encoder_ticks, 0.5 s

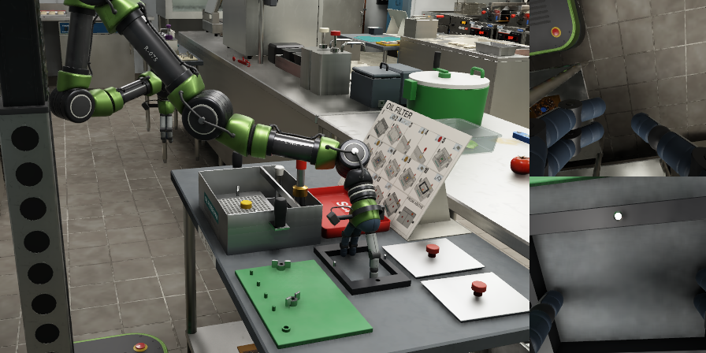R joints 27 33 49 -42 -66 -105, 590 -560 17, 0 -5 -100, 0 100 -5, 113, tips 0 -57 150, 12 72 146, -12 73 146. L joints 30 -21 123 -28 -74 -134, 312 413 64, 0 0 -100, 26 97 0, 22, tips 0 20 146, 12 -19 146, -12 -19 146. Torso joints 724. Base. Camera -6 -1649 650, 30 90 -33, 95 -31 2
2354,2421,2611,1576,1298,855,113,0,-57,150,12,72,146,-12,73,146,2391,1813,3448,1726,1210,524,22,0,20,146,12,-19,146,-12,-19,146,724,0,0,2048

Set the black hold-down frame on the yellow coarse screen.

2345,2403,2701,1546,1229,844,126,0,-122,102,12,129,90,-12,129,89,2396,1811,3449,1729,1212,521,22,0,20,146,12,-19,146,-12,-20,146,724,0,0,2048
